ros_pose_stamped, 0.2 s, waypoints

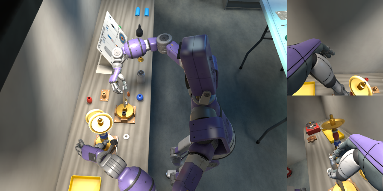R 440 -216 274, -54 46 -71, 65 76 0, 24, tips 15 27 124, 24 66 126, 7 66 125, -10 40 66. L 516 230 476, 7 -76 -64, -100 -9 0, 96, tips 15 12 123, 21 -106 124, 4 -106 125, -13 -107 122. Base. Camera 291 733 1522, 2 -59 -81, -100 -5 2
right_pose: {position: {x: 0.4401, y: -0.2161, z: 0.2742}, orientation: {x: -0.317, y: -0.868, z: -0.131, w: 0.358}}
right_gripper: {position: 0.0242}
right_thumb: {thumb_x: 0.0146, thumb_y: 0.0271, thumb_z: 0.1240}
right_index: {index_x: 0.0237, index_y: 0.0661, index_z: 0.1255}
right_middle: {middle_x: 0.0067, middle_y: 0.0665, middle_z: 0.1255}
right_ring: {ring_x: -0.0100, ring_y: 0.0401, ring_z: 0.0659}
left_pose: {position: {x: 0.5165, y: 0.2302, z: 0.4757}, orientation: {x: 0.669, y: -0.612, z: 0.311, w: 0.285}}
left_gripper: {position: 0.0960}
left_thumb: {thumb_x: 0.0151, thumb_y: 0.0120, thumb_z: 0.1231}
left_index: {index_x: 0.0211, index_y: -0.1057, index_z: 0.1242}
left_middle: {middle_x: 0.0040, middle_y: -0.1062, middle_z: 0.1253}
left_ring: {ring_x: -0.0125, ring_y: -0.1069, ring_z: 0.1215}
base: {forward: 0.0000, left: 0.0000, turn_left: 0.000}

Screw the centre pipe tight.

right_pose: {position: {x: 0.4406, y: -0.2163, z: 0.2741}, orientation: {x: -0.319, y: -0.868, z: -0.130, w: 0.358}}
right_gripper: {position: 0.0245}
right_middle: {middle_x: 0.0067, middle_y: 0.0663, middle_z: 0.1254}
right_ring: {ring_x: -0.0100, ring_y: 0.0398, ring_z: 0.0654}
left_pose: {position: {x: 0.5174, y: 0.2305, z: 0.4749}, orientation: {x: 0.669, y: -0.612, z: 0.311, w: 0.285}}
